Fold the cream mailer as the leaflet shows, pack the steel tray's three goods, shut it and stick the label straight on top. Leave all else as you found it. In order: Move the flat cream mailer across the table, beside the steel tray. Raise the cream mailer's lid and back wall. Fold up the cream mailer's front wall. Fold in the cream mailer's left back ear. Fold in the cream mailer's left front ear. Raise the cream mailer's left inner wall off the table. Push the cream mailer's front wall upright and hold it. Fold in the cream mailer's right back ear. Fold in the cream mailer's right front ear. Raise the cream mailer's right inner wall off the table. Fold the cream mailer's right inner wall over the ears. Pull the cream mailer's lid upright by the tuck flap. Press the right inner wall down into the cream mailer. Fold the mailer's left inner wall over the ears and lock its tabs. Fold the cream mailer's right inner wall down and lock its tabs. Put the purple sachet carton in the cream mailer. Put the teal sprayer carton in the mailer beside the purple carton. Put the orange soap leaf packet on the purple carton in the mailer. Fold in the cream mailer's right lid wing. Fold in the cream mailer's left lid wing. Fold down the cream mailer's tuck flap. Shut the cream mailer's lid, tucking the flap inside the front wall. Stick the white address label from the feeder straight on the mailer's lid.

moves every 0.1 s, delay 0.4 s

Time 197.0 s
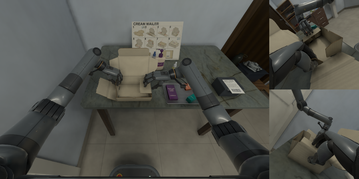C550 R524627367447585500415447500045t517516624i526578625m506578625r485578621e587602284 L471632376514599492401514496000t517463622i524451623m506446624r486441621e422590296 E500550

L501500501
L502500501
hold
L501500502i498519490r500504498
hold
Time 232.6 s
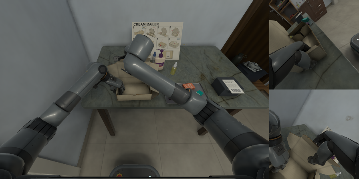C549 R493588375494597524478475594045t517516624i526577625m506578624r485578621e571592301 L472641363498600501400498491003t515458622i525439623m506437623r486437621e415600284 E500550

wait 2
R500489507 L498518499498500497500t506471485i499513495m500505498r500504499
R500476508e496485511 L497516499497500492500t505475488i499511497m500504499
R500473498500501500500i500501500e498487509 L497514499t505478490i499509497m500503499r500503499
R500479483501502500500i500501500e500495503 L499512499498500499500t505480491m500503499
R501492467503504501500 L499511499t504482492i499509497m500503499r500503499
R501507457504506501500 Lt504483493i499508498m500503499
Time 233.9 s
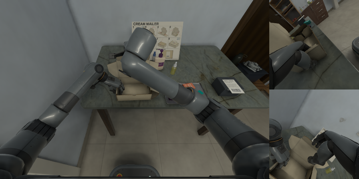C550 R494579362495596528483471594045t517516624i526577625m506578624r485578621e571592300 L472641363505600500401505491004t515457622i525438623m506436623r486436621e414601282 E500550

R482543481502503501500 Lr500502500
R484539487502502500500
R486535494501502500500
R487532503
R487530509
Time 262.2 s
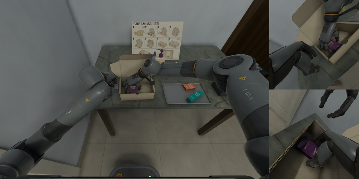C550 R498639371499599512400500492071t517504624i528594625m506590625r484589621e574555312 L469616351499600507486507401035t517479623i526428624m506427625r485427621e408607265 E500550

R501463488t500498500i500500499e510470494
R513471491500505500500t500505499i500498499m500497499e516471490
R532486496500514500500t500501500i500497500m500499500
R547497499499520500500t500504500m500499500
R551500500499522500500t500499500m500501500 L502500500
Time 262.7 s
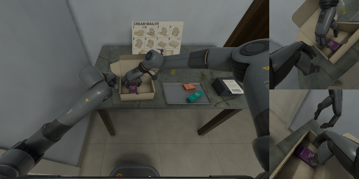C550 R498623366499599512400500492050t517513624i527581625m506579625r485579621e580543311 L469616351499600507486507401035t517479623i526428624m506427625r485427621e408607265 E500550

R550500501500522500500
R549500501500522500500t500499500 L499500500
R548500500499521500500
R550501499499521500500
R550502498500519499500
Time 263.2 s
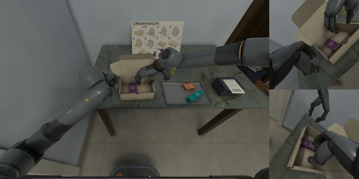C550 R519617365503599512403500523046t517516624i526578625m506578625r485579621e594530302 L469615351499600507486507401035t517479623i526428624m506427625r485427621e407607265 E500550

R550504495500515499500
R549505493500512500500e524505473
R549507492500511500500e526513471
R549507492500511499500e522512472
R550507492500511499500e519511472
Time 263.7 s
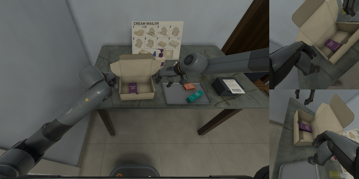C550 R546618365507599510419500558047t517515624i526578625m506578624r485579621e606524289 L469615351499600507486507401035t517479623i526428624m506427625r485427621e408607265 E500550

R548506493500511500500
R548506492499511500500
R550506492500511500500
R549507492500511500500
R537506494500509499500
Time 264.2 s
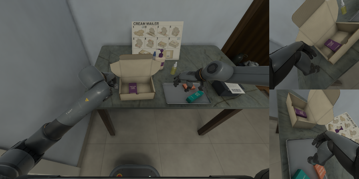C550 R574622361509599508433500574047t517515624i526578625m506578624r485579621e619529274 L469616351499600507486507401035t517479623i526428624m506427625r485427621e408607265 E500550

R518503497
hold
hold
hold
hold
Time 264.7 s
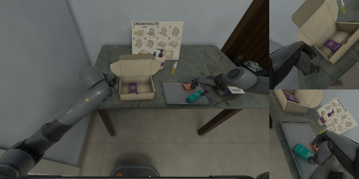C550 R598625357510599506448500586047t517515624i526578625m506578624r485579621e624531262 L469616351499600507486507401035t517479623i526428624m506427625r485427621e407607265 E500550

hold
R499499500
hold
R499500500
hold
hold
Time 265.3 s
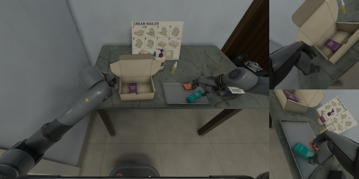C550 R598625357511599506448500585047t517515624i526578625m506578624r485579621e624531262 L469616351499600507486507401035t517479623i526428624m506427625r485427621e408607265 E500550

R500513500
R500525500
R500527500
R500522501
R499516501500501500500
R498511501
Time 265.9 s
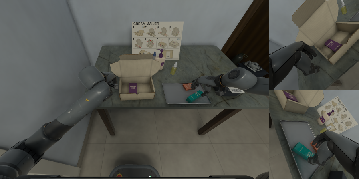C550 R598629357511599506448500585047t517515624i526578625m506578624r485579621e624534264 L469616351499600507486507401035t517479623i526428624m506427625r485427621e408607265 E500550

R499506501
hold
hold
R500499500
hold
